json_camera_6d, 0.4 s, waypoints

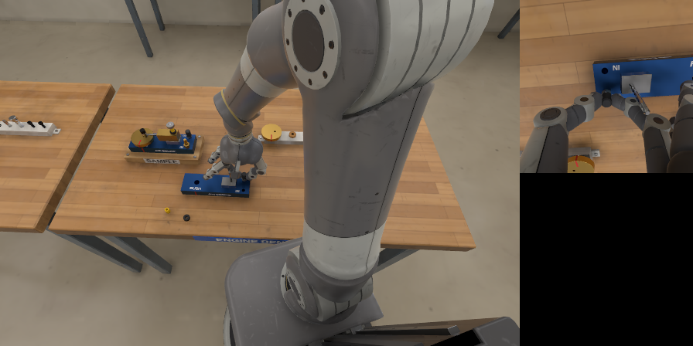R -48 3 781, 0 53 85, -98 -15 9, 9, tips 0 -17 175, 30 111 168, 0 15 177, -30 112 167. Base. Camera 720, 0 -53 -85
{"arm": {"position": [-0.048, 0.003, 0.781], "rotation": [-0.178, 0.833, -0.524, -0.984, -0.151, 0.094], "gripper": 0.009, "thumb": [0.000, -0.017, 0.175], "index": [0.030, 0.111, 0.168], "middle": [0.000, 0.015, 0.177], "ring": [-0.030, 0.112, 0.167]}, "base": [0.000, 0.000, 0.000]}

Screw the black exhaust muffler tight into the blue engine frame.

{"arm": {"position": [-0.048, 0.002, 0.780], "rotation": [-0.230, 0.824, -0.518, -0.973, -0.195, 0.122], "gripper": 0.000, "thumb": [0.000, 0.008, 0.163], "index": [0.030, 0.108, 0.170], "middle": [0.000, -0.022, 0.155], "ring": [-0.030, 0.099, 0.175]}, "base": [0.000, 0.000, 0.000]}
